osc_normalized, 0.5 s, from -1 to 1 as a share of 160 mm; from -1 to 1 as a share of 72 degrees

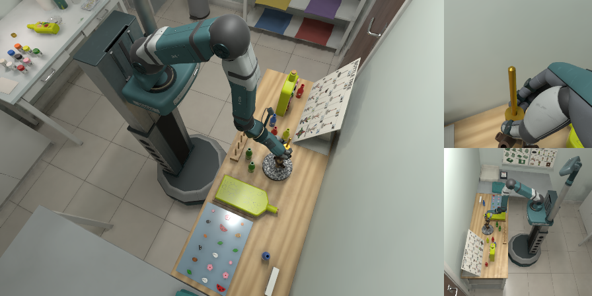R 586 28 258, 44 49 -75, 73 -68 -2, 20, tips 14 28 124, 21 63 125, 5 65 125. Base. Camera 550 -422 1163, -21 35 -91, 91 41 -6

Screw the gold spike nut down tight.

[-0.009, -0.009, 0.001, 0.054, -0.057, -0.040, 0.90, 0.009, 0.000, 0.003, 0.002, 0.006, 0.001, 0.000, 0.000, 0.000, 0.000, 0.000, 0.000]
